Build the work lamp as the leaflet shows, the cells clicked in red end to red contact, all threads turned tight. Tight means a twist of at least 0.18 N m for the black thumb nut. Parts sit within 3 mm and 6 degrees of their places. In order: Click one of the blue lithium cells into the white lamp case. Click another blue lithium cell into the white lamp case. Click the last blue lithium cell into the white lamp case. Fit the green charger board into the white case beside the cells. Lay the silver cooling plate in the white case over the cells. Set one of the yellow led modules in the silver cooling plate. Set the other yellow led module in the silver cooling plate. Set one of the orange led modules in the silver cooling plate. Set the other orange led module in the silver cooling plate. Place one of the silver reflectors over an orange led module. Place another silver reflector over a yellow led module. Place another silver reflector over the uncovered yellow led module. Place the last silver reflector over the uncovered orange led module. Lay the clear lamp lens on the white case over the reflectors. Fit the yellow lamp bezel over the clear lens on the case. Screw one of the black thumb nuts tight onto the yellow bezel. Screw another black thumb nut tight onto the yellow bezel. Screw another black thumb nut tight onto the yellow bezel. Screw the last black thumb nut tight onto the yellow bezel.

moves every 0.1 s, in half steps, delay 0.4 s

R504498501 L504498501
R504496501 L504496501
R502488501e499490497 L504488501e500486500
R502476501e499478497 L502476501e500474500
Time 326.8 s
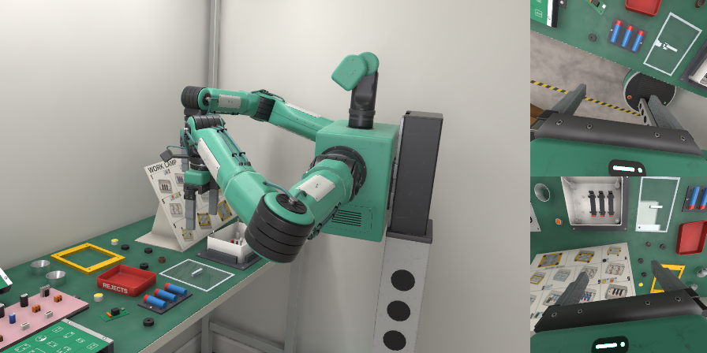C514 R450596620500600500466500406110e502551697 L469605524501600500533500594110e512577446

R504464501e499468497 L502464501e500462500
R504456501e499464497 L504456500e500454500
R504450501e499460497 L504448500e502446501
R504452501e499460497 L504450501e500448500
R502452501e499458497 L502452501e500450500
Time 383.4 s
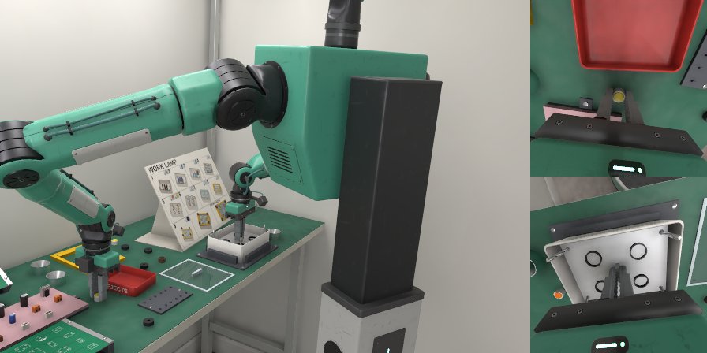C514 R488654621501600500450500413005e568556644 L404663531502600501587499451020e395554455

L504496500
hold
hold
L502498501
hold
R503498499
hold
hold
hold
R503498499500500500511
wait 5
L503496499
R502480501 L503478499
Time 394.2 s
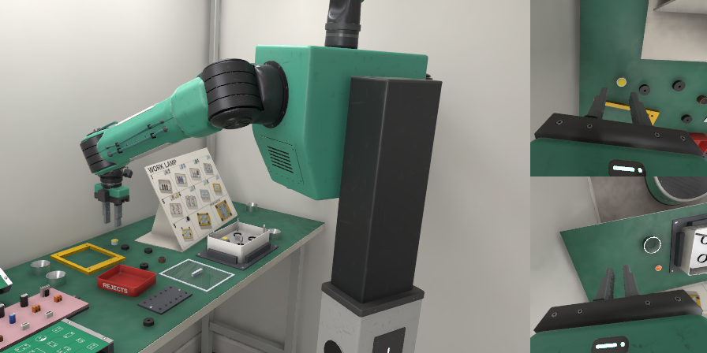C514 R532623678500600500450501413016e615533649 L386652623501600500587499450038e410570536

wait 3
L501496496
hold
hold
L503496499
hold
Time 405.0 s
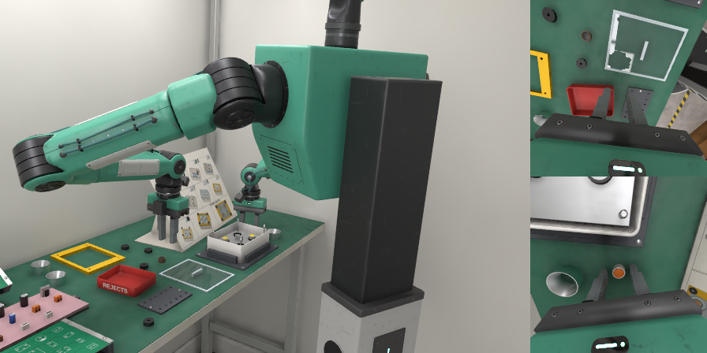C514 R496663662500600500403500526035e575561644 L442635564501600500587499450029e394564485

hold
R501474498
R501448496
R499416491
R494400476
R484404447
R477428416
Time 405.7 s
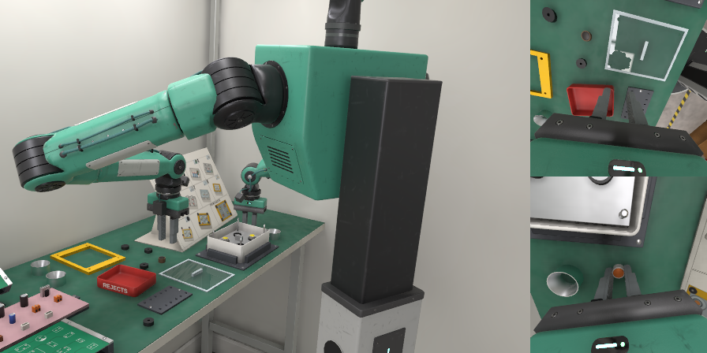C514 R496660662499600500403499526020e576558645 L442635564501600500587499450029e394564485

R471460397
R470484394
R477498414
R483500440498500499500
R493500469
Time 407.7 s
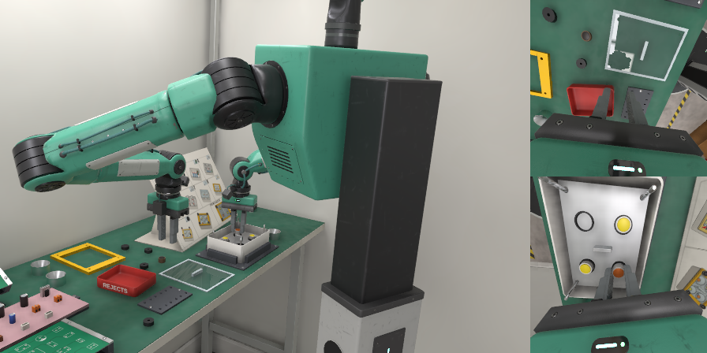C514 R487653632499600500403499526020e570558644 L442635564501600500587499450029e394564485

hold
hold
hold
R503498499500500500510
R503498499500500500509
hold
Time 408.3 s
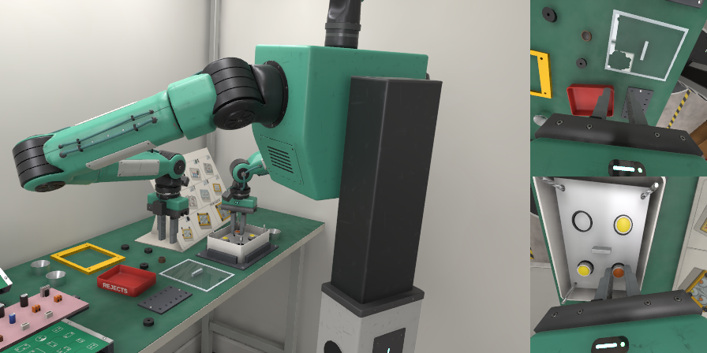C514 R487654632499600500403499526020e570558644 L442635564501600500587499450029e394564485

hold
R503490499
R503470499
R504444500
R512416496
R532412489
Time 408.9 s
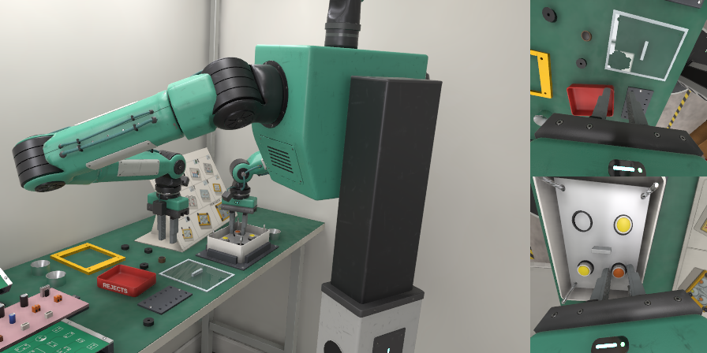C514 R487654632499600500403499526029e570558644 L442635564501600500587499450029e394564485

R566440478501500498500
R586474471
R577494474
R552498482
R525500490
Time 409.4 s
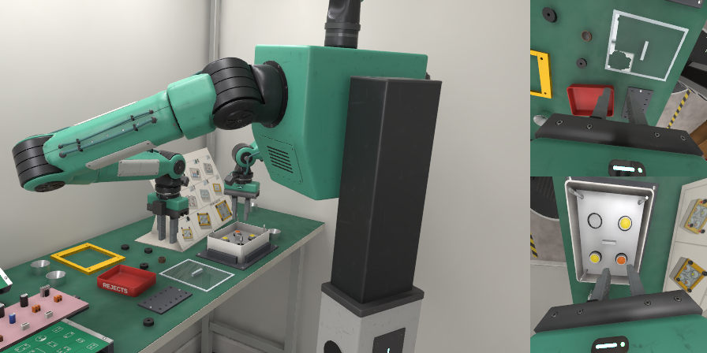C514 R491637631499600500403499526029e579548649 L442635564501600500587499450029e394564485

R508500497
hold
hold
hold
hold
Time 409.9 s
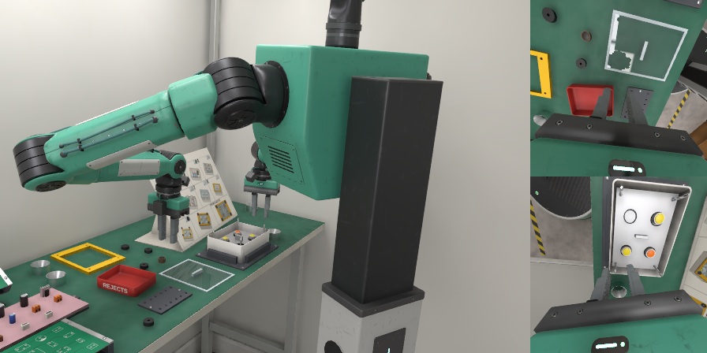C514 R505635626500600500403500526029e589547650 L442635564501600500587499450029e394564485

B502500506
B505499518
B510499533
B514499546
B518499558
B520499566
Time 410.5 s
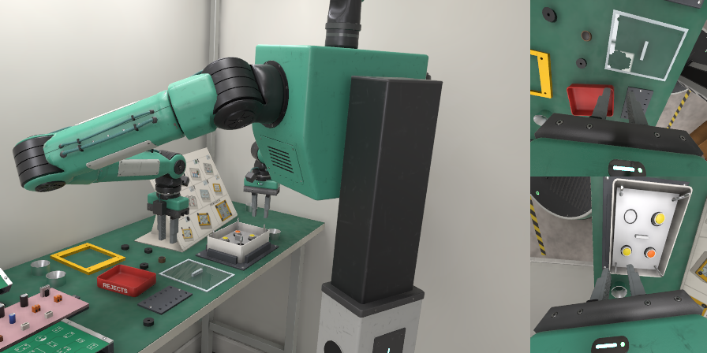C514 R503635626500600500403500525029e585547651 L441635563501600500587499451029e394564483

B521499572
B522499575
B522498573
B521499569
B518499561
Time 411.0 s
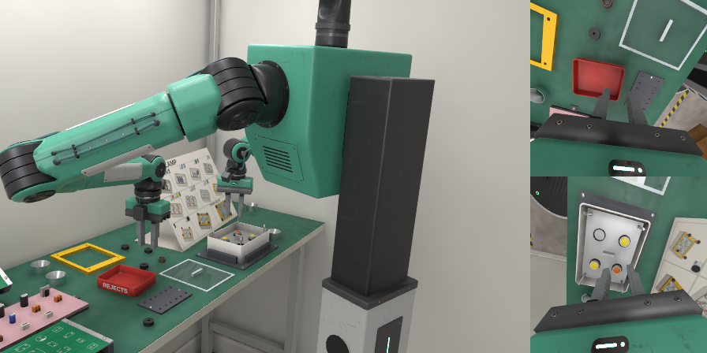C514 R476635623500600500400500505029e548547664 L427635548501600500595499469029e397564458

B515499551
B511499537
L504496500500500500500 B507499523
hold
hold
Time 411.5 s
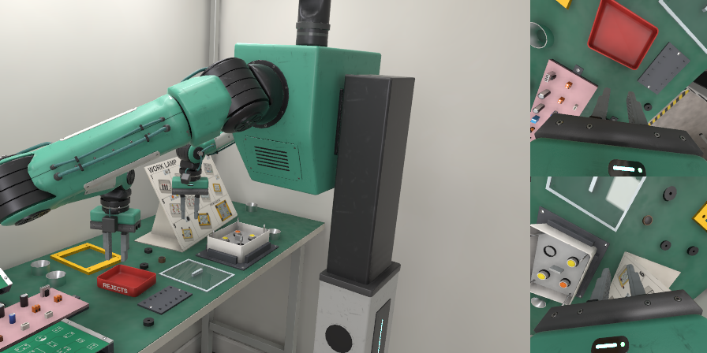C514 R443635610500600500402500480029e505547668 L415636526501600500600499494029e407564433

hold
hold
hold
R516496519499506504509
R534490541497514507500
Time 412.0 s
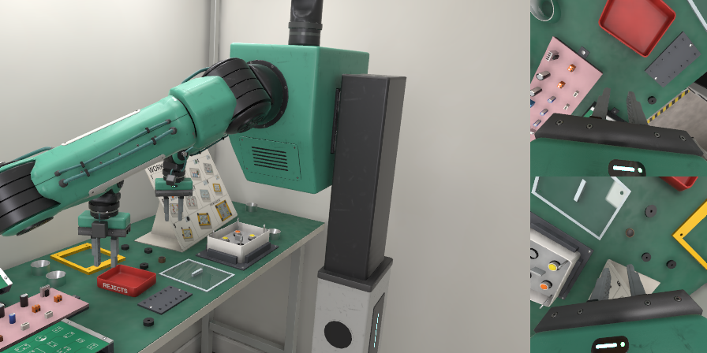C514 R437635606500600500403500475029e498547668 L413635521501600501600499499029e410564429

R552488571496524509500
R560490594497532507500
R564494611497538503500
R563496614498538499500
R560498617500538496500e595478526
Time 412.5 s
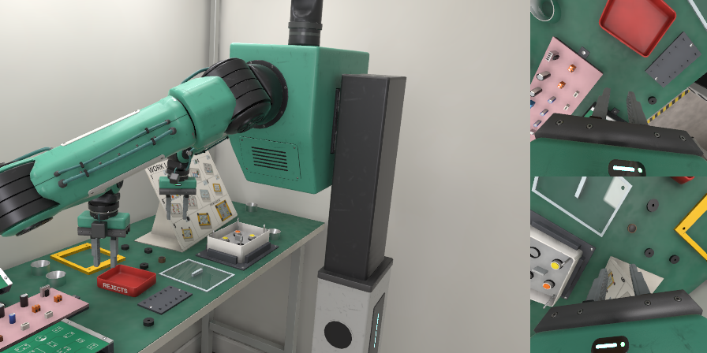C514 R441634612497600499402497481038e509546674 L413635521501600501600499499029e410564429

R556500616500538496500e583474519
R555500618500540494500
R557500619500540494500
R556500622502540494500
R555504620502538494500
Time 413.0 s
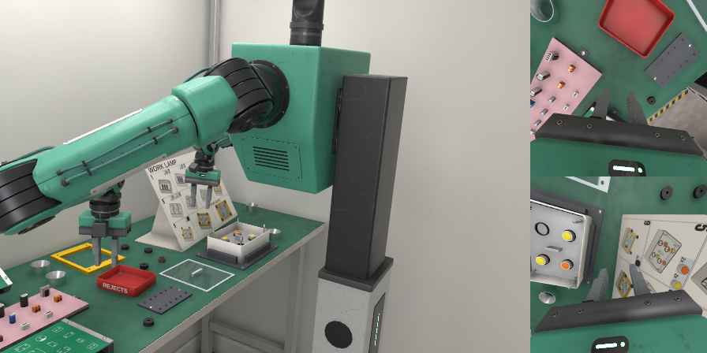C514 R457633642496600499401496515038e537540683 L413635521501600501600499499029e410564429

R551504618502538494500
R548504619501540496500
R546506621502540501500e530490499
R541508621500540504500
R532510622498540510500
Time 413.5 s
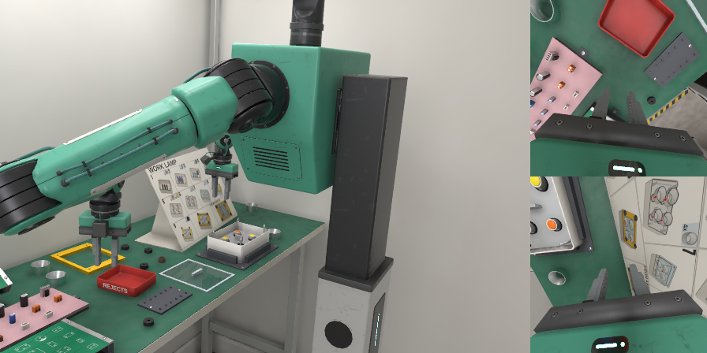C514 R471634674500600500413500549038e555537684 L413635521501600501600499499029e410564429

R523518623494542517500
R501528618488542530500
R478540612486542537500
R454552592484538537500
R437560570484534530500
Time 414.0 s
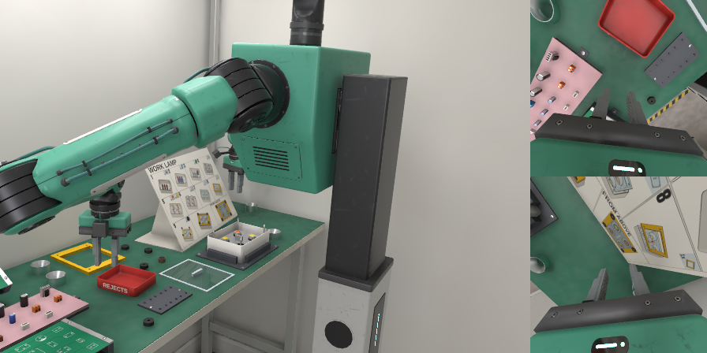C514 R481637706497600499437499578038e562537684 L413635521501600501600499499029e410564429

R440556545488526521500
R455540523492518510500
R476520508
hold
hold
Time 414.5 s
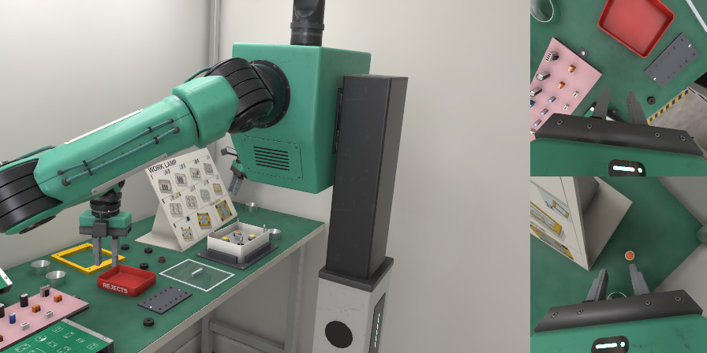C514 R472650732467594491469499595038e548553681 L413635521501600500600499499029e410564429

hold
hold
hold
R500496496
R498496493
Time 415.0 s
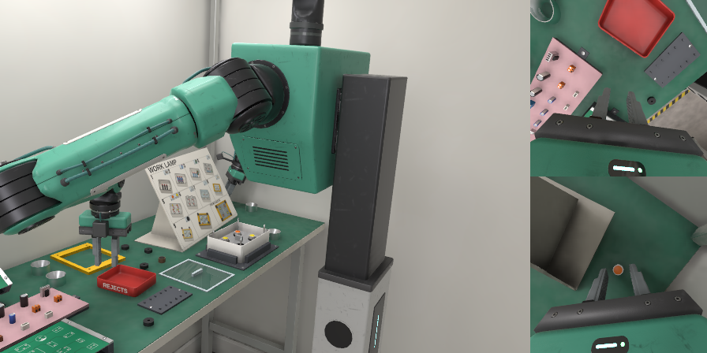C514 R468654734464593490474500597038e543556680 L413635521501600500600499499029e410564429

R498496493
hold
hold
R501516496
R502534494
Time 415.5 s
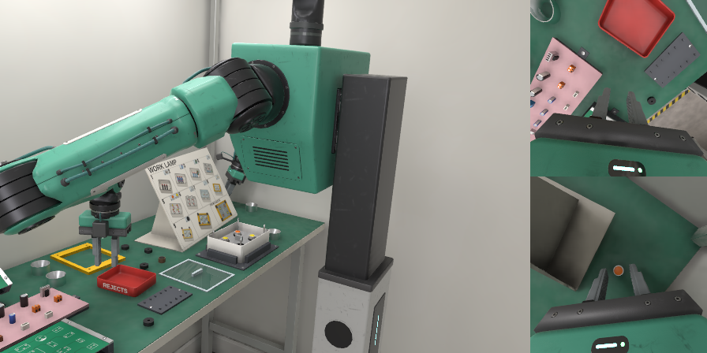C514 R467654734464593490474500596038e543556680 L413635521501600500600499499029e410564429

R500542494
R500534496
R501520496
hold
hold
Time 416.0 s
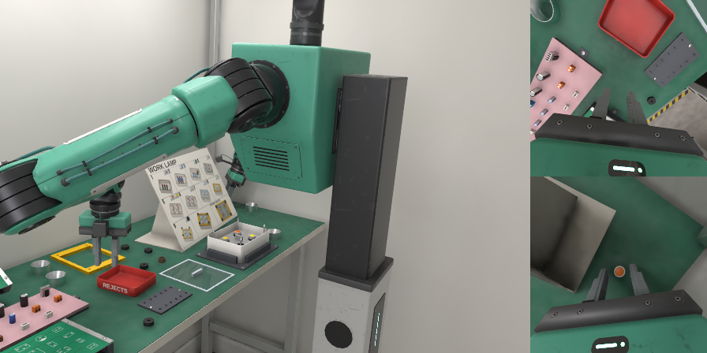C514 R467659733464593490474500596038e540560678 L413635521501600500600499499029e410564429

R501496496500500500462
hold
hold
hold
hold
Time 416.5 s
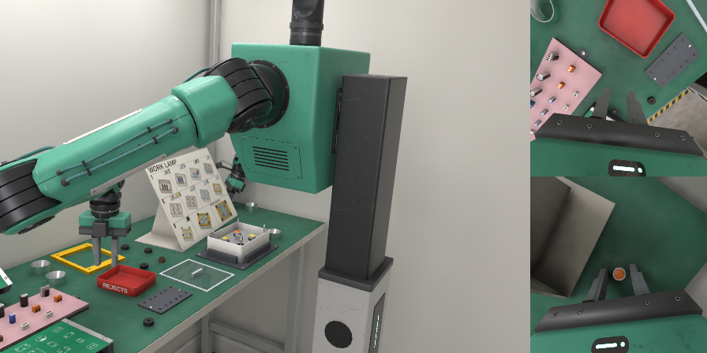C514 R467663733464593490474500596038e538562677 L413635521501600500600499499029e410564429

hold
hold
R503496499
hold
R503496499
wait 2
R501472496
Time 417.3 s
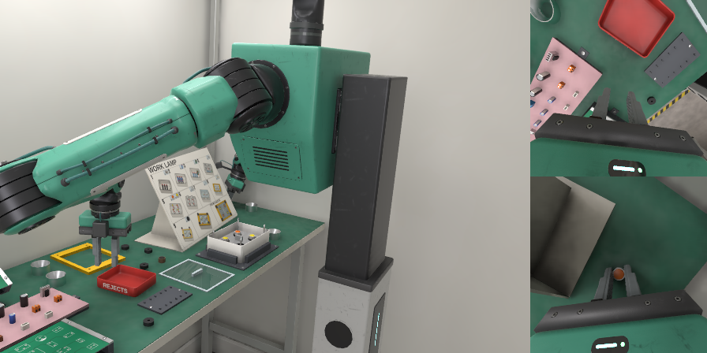C514 R467663733464593490474500596020e538562677 L413635521501600500600499499029e410564429

R503442497503498499500
R508408497505488498500
R515390489508476495500e551424524
R541404473514460492500e562426522
R560432455517446489500
R563466430515438489500
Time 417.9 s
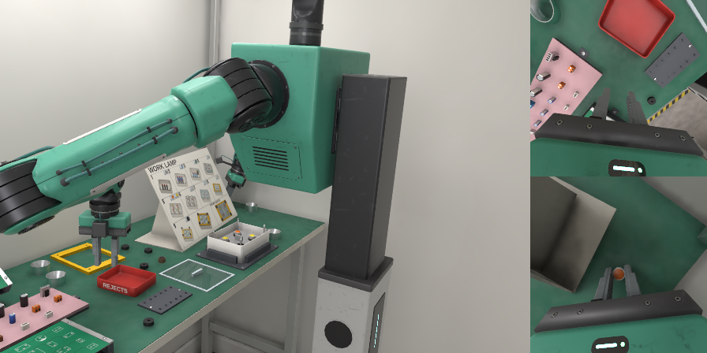C514 R468652733465593491470498596020e545554681 L413635521501600500600499499029e410564429

R550488410513436488500
R533500397513436488500
R520500394511436487500
R511500393509436487500
R509500392507436488500
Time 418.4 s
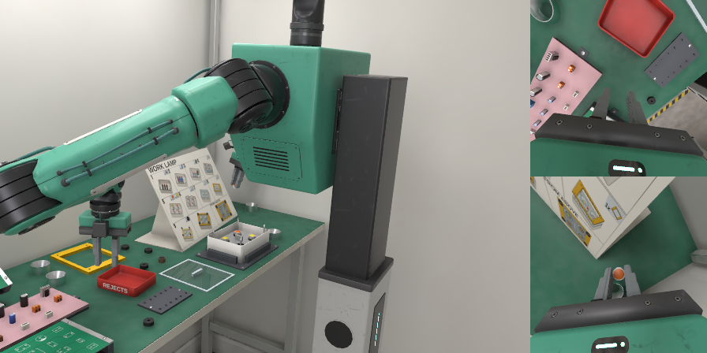C514 R480638722477597491434491575020e561541684 L413635521501600500600499499029e410564429

R510498390504436489500
R509498392502436488500e484500502
R509500392499436487500e473500504
R509498394499438487500
R511498395496438488500
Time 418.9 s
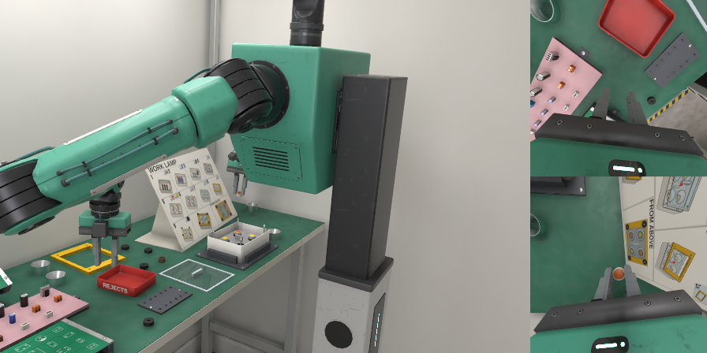C514 R484638694493599491403496525020e568538683 L413635521501600500600499499029e410564429

R509498392494436489500
R511500393492438488500
R511500393490438487500
R509498392488438487500e435516501
R509498394486438486500e427514500
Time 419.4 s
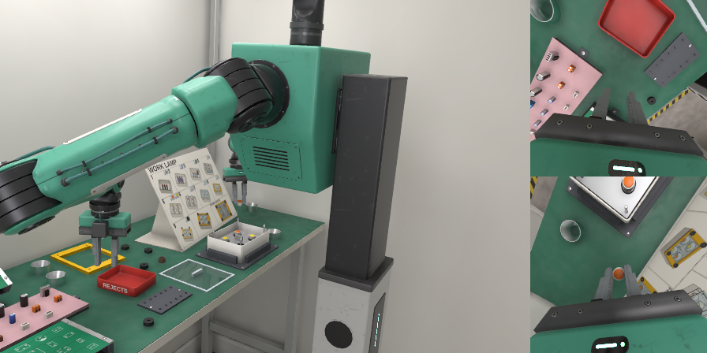C514 R487638664511599491408507461020e561539684 L413635521501600500600499499029e410564429

R509498394484438487500e422516496
R510498390483440489500
R510496386483450489500
R510498386485460490500
R509498405491474495500
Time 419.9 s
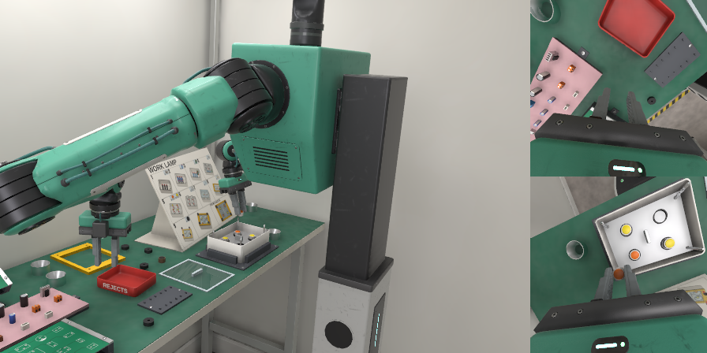C514 R489638635528596491445508417020e544543684 L413635521501600500600499499029e410564429

R507498432496488499500
R505498465
hold
hold
R502500501
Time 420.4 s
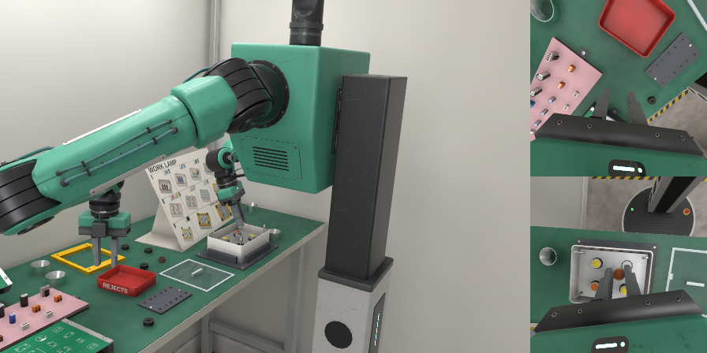C514 R491638610537593492474502403020e526550679 L413635521501600501600499499029e410564429

hold
hold
R502500501
hold
R502500501
hold
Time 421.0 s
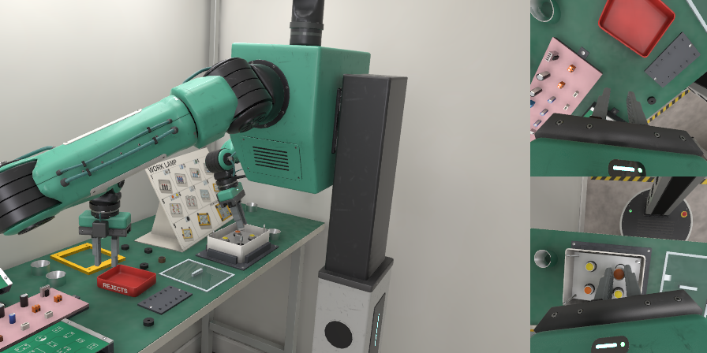C514 R491638609537593492474502403020e526551679 L413635521501600501600499499029e410564429

hold
R502516501497500501500
R504534501
R504548501
R502550501
R501542498
R501530498
R503522499
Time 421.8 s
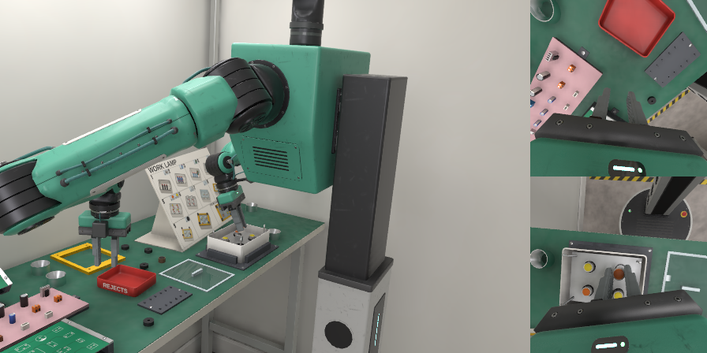C514 R491643609537593491474500403020e526554678 L413635521501600501600499499029e410564429

R503516499
R503510499
hold
hold
R503498499
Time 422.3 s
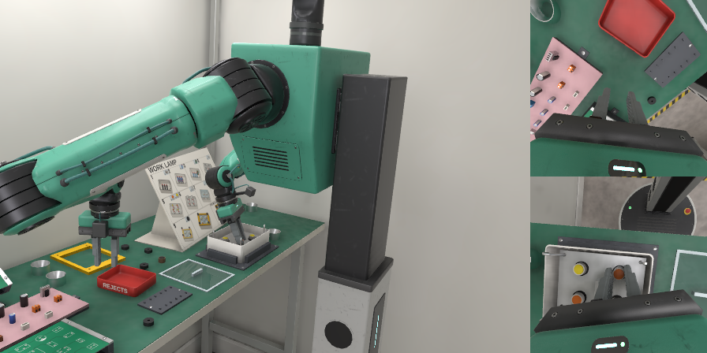C514 R491653609537593491474500403020e525558676 L413635521501600501600499499029e410564429

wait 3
R502500501500500500510
R500500500500500500509
hold
hold
R503488499
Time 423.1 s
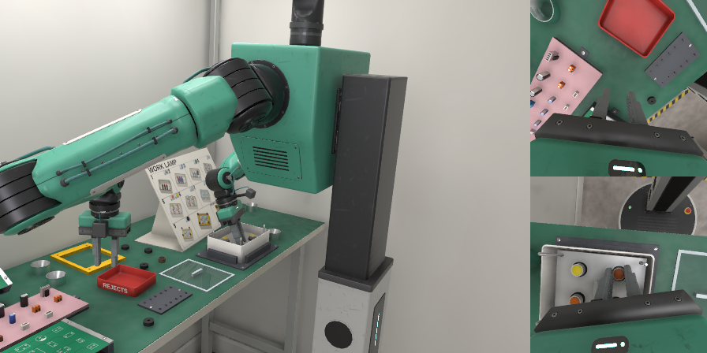C514 R491653609536593491474500403020e525558676 L413635521501600501600499499029e410564429

R502466501
R503442510502504501500
R503418531504510501500
R506418562507520503500
R507454597516536504500
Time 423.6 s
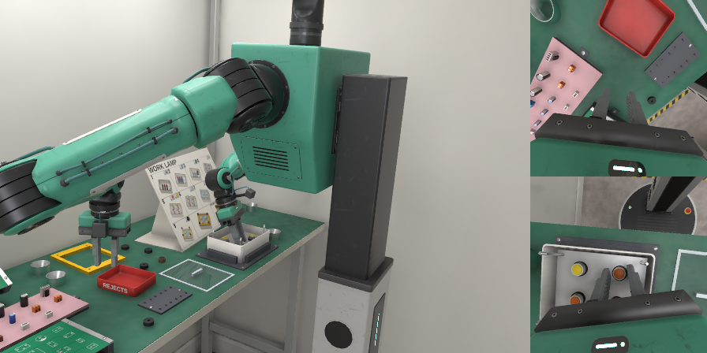C514 R491652609537593491474500403029e525557677 L413635521501600501600499499029e410564429

R509490621519550505539
R509510632521556506500
R507518631523560507500e574474507
R507520631521560508500e563476503
R506520629520560510500
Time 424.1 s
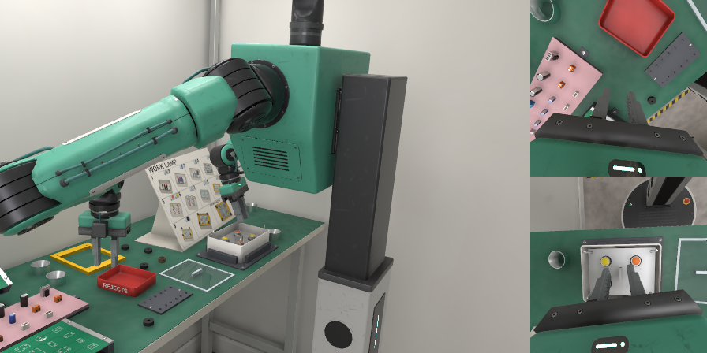C514 R492636625532594491455507411029e543545683 L413635521501600501600499499029e410564429

R508520630518562509500
R508520630518562509500
R507520631515562510500
R508520630513562511500
R506518629513562511500
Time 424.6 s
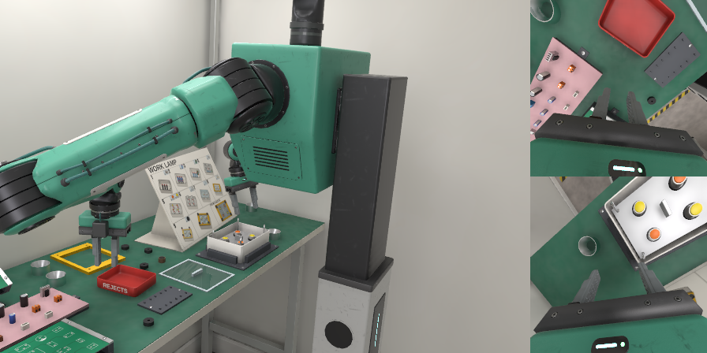C514 R493641660521598494415516450068e560540684 L413635521501600501600499499029e410564429

R506518629513562511500
R506518629510562513500e487506501
R507518627508558512500
R506516624506550511500
R505516609503536508500
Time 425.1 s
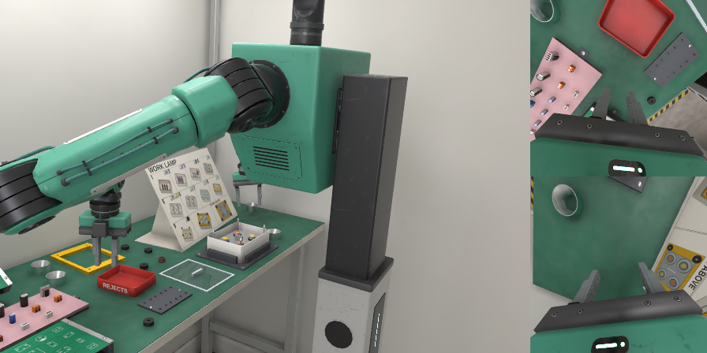C514 R495647695510599497401510507068e566540683 L413635521501600500600499499029e410564429

R505512581503518503500
R501506552502506501500
R500502522
R501498503502500501500
hold
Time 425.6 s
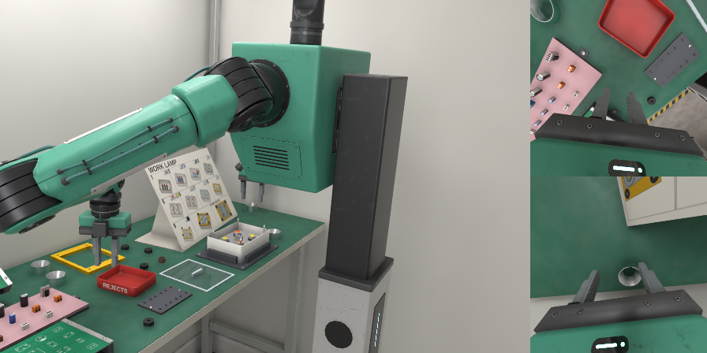C514 R497652727501600499413501549068e559544683 L413635521501600500600499499029e410564429

hold
hold
R499498497
R499496497
R500496496
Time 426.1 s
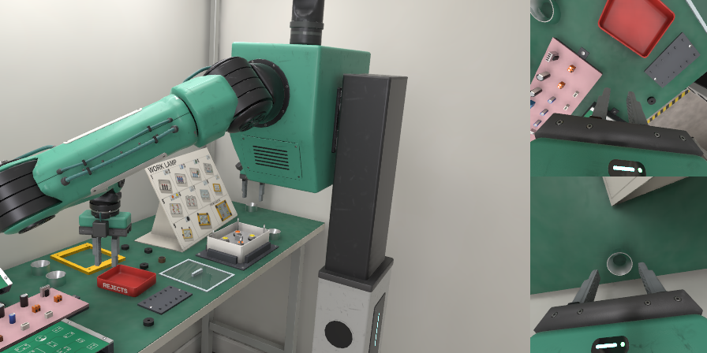C514 R497653732500600500413500550068e558546683 L413635521501600500600499499029e410564429

hold
hold
hold
R498514499
R498530499
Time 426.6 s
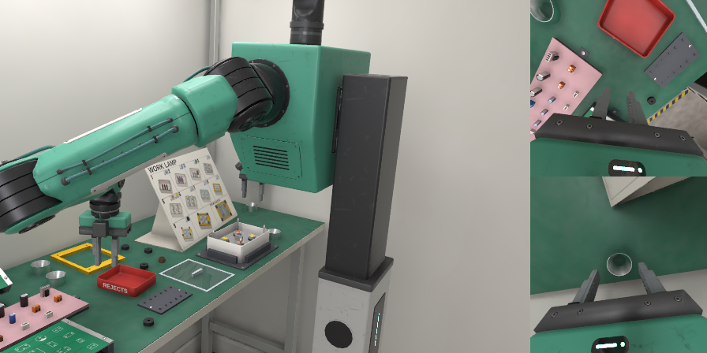C514 R497653732501600500413500550068e558545683 L413635521501600500600499499029e410564429

R499538497
R501534498
R501520498
hold
hold
R501496498500500500460
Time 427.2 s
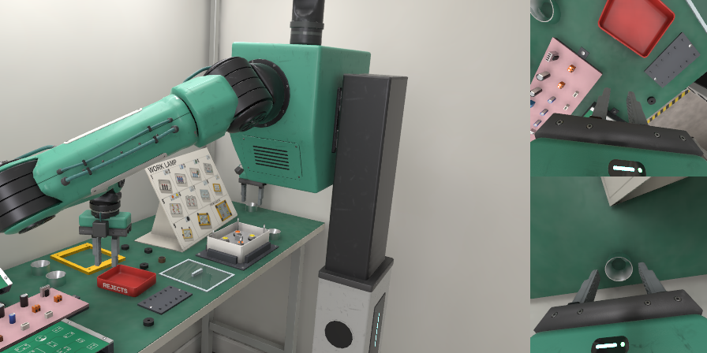C514 R497659732501600500413500550068e554550682 L413635521501600500600499499029e410564429

R501496498500500500460
R501498498500500500460
R501498498500500500490
R501498498500500500490
R501498498500500500490
